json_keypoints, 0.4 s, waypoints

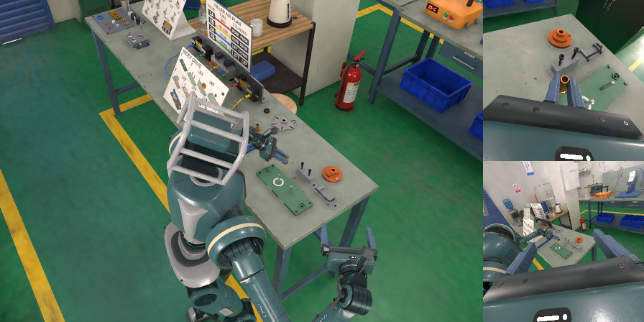R 315 -352 495, 44 89 -13, 89 -45 -1, 110. L 469 268 95, 70 -43 -57, -52 -86 0, 15. Base. Camera -195 -826 1467, 26 62 -74, 93 -37 1
{"right": {"points": [262.1, -458.7, 510.3, 257.4, -323.1, 495.5, 373.5, -381.4, 494.3]}, "left": {"points": [385.0, 319.0, 163.9, 459.8, 253.1, 95.0, 477.9, 282.9, 94.9]}, "base": [0.0, 0.0, 0.000]}

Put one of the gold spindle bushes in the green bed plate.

{"right": {"points": [262.3, -458.6, 510.1, 257.6, -323.0, 495.3, 373.7, -381.4, 494.1]}, "left": {"points": [335.8, 271.8, 172.9, 414.2, 211.8, 104.0, 424.8, 229.2, 103.9]}}
